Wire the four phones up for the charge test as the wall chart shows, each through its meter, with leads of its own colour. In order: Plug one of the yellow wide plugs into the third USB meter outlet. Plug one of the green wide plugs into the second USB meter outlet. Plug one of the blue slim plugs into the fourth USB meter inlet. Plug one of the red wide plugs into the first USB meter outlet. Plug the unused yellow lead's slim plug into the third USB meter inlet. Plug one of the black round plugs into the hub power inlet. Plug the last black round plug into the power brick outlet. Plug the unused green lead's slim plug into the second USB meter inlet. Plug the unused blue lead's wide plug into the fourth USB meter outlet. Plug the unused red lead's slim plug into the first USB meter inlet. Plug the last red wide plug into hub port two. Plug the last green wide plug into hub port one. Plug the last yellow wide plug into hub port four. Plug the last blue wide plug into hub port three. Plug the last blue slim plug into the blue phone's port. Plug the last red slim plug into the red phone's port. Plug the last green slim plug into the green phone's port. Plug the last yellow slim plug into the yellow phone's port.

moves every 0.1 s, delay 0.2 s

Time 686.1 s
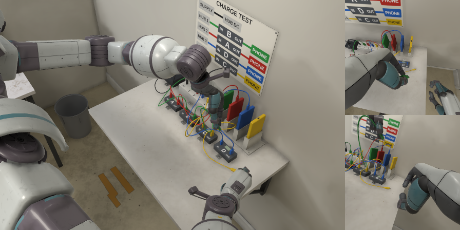C546 R557742396512590543569461561011t524536633i526580635m509554593e507647260 L541700439506586449460455420000t525455653i525428655m509446582e435670508

L516496544515513506500
L517498545515513505500
L517499544515512505500
L517499544515512505500e508474501
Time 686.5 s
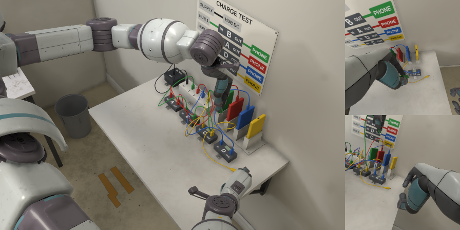C546 R557742396512590543569461561011t524536633i526580635m509554593e507647260 L546697457491594468448468421000t525455653i525428655m509446582e438658509

R498499499 L517500544515512505500e507475500
R491495497500500498500 L517499545516513504500e506478499
R482489493500500496500 L516499544516513504500e506481498
R470485489500499493500 L516500543515513505500e506483497
